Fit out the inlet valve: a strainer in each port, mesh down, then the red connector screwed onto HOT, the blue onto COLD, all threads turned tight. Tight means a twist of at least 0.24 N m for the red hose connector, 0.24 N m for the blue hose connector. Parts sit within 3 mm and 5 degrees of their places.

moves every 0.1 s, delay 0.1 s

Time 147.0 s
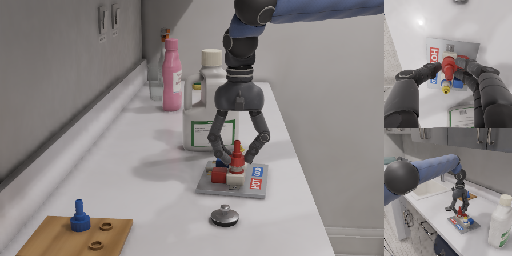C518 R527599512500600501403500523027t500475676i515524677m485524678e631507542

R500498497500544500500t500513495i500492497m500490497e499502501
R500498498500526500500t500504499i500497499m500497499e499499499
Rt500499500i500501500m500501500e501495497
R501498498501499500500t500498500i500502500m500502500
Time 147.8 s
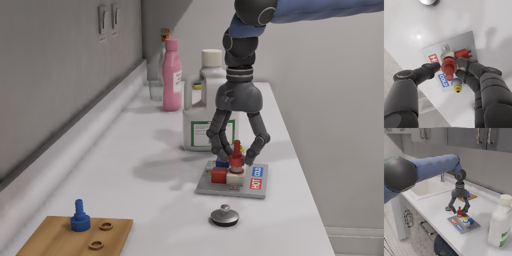C518 R527599512500600501412500548037t500470677i515529678m485529678e631505541

R501498499500451500500e502494496
R500498499500451500500t500499500
R501498500500451500500e501493495
R501499500500452500500
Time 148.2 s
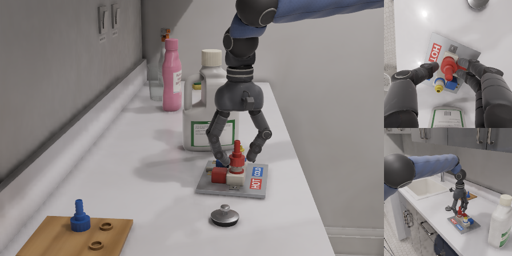C518 R527599512500600501402500478041t500467676i515531678m485531678e632501538

R500498499500451500500e501492494
R500498499500451500500
R500498499500451500500e500491493
R500499499500451500500
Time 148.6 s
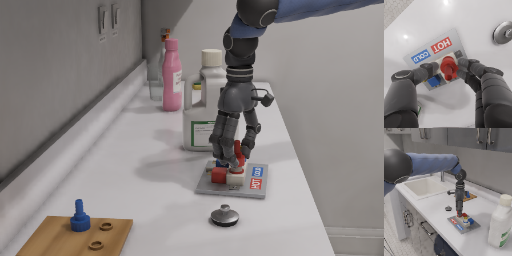C518 R526599513500600501441500420042t500467676i515531678m485531678e633497536

R500498499500450500500e499491492
R500499499500450500500
R499498498500449500500e499490491
R500498498500449500500
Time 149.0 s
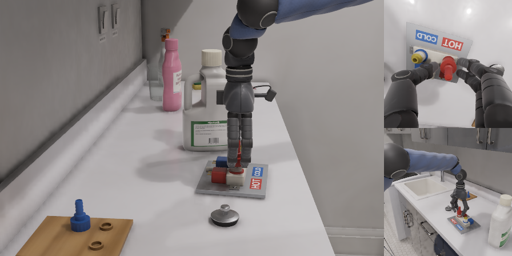C518 R526600513500600500510500400042t500467676i515531678m485532678e634493532

R500498498500449500500e499490489
R500499498500449500500
R500498499500450500500
R500498498500450500500e499488489
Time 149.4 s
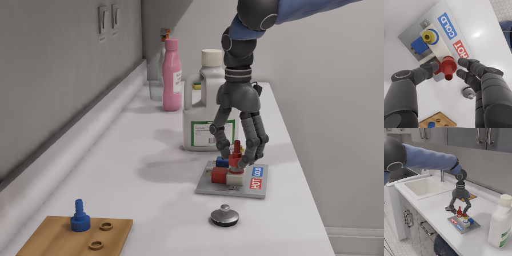C518 R526599512500600500575500434042t500467676i515531678m485532678e634488527

R500499498500450500500
R501498498500451500500e499496495
R501498498500452500500e499502501
R501498498500451500500e499503503
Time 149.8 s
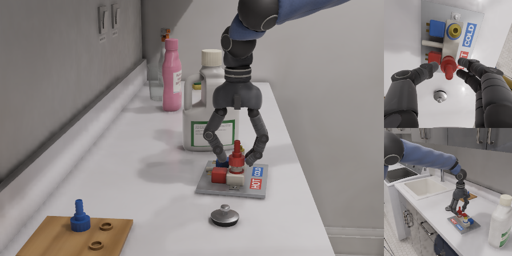C518 R526599512501600501600499500042t500467676i515531678m485532678e634484523

R501498498500451500500e499502502
R501499497500451500500e499502502
R501499498500451500500e499502501
R501498498500451500500e499502502
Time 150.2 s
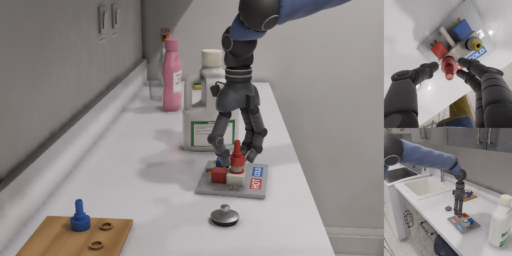C518 R526599512500600501575499566042t500467676i515531678m485532678e634484523

R501498498500451500500e499503502
R501499498500451500500e499502502
R502499498500452500500t500508500i500492500m500495500e498503502
R502498499500451499500t500510500i500490500e498502502
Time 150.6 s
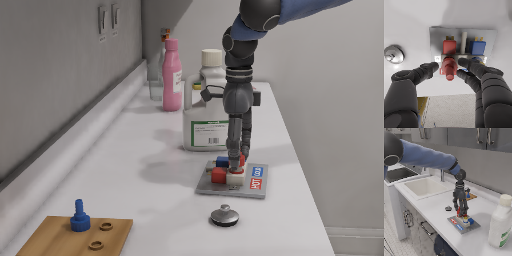C518 R526599512500600501512499599041t500467676i515531678m485531678e634484523

R502498499500457499500t500505500i500496500m500495500
R501499499500475500500t500504500i500501500m500495500e498502501
R501499498t500500499m500495500
Rt500505499i500495499m500496499
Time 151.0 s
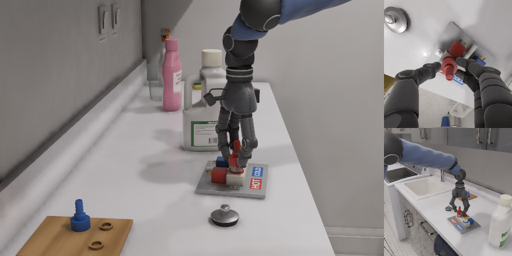C518 R526599512500600501464499593031t500474677i515528678m485527679e635483523

Rt500511496i500490497m500492497
R500499498500506500500t500510497i500491498m500493497e497508507
R500498498500525500500t500510497m500492498
R500498499500543500500t500512496i500490497m500490497
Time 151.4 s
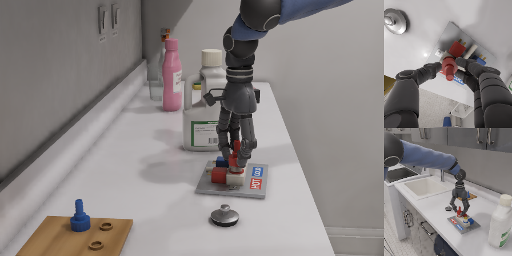C518 R526599512500600501471499596028t500475676i515526678m485526678e635484524

R500498499500551500500t500514495i500489497m500488497
R500499499500551500500t500517494i500487496m500487496
R500498499501552500500t500519493i500485495m500485495
R500498499501552500500
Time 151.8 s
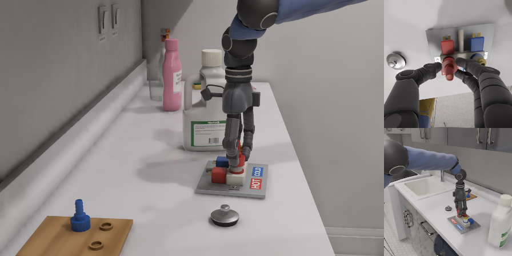C518 R526599512500600500542499591027t500475676i515525678m485525678e634490530

R500498499500551501500e497512510
R501498499500550501500
R501498499500549500500
R501498499500549500500e495512507
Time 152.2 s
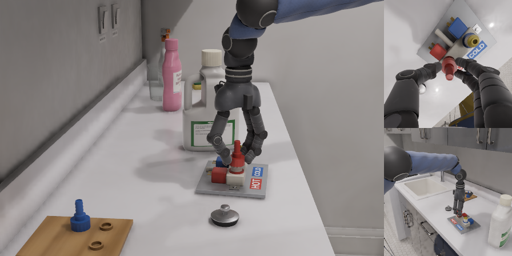C518 R526600512500600500593500538027t500475676i515525678m485525678e633495534

R501498499501549500500
R501498499501550500500
R501498499500549500500e496511507
R502498499500549500500
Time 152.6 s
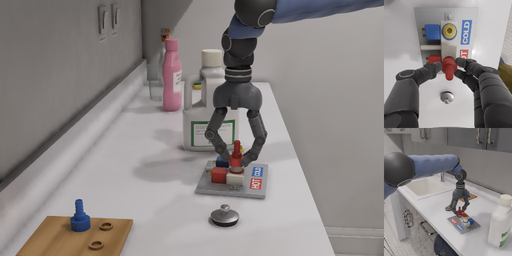C518 R526600513500600501594501467027t500475676i515525678m485525678e632500537

R502498498500550500500e497509506
R502498498500549500500
R502498498500549500500
R502498498500549500500e497510505
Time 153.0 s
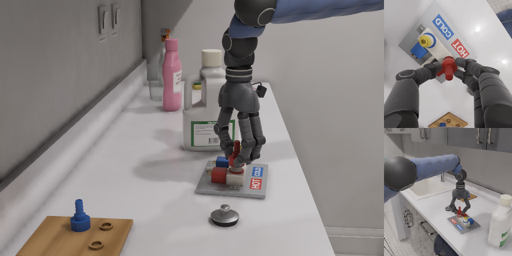C518 R526600513500600501549501413027t500475676i515525678m485525678e632503540

R502499498500550500500
R501498497500549500500e497508505
R501498498500550500500e497507504
R501498497500549500500e498504502
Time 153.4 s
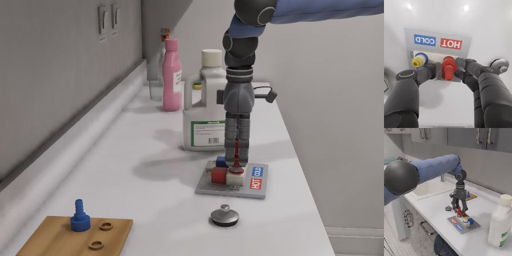C518 R526600513500600501479501402027t500475676i515524678m485525678e631507542

R501498497500549500500e499503501
R501498497500549500500e500502501
R501498497500549501500e500503502
R501498497500549501500e500503502
